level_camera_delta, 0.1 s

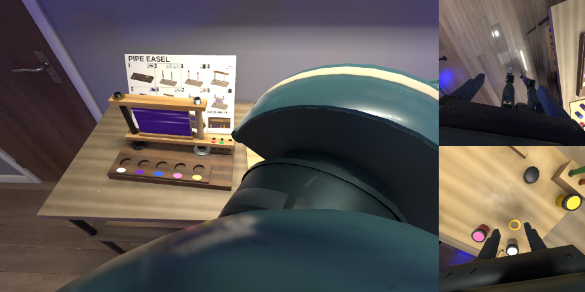R 423 499 411, 0 100 0, 72 0 69, 51. L -388 246 -33, 0 100 0, 56 0 83, 110. Base. Head -56 48. Camera 582, 0 74 67, 100 0 0

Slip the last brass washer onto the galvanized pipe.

R513511492500500500500 L500500500 B500500500
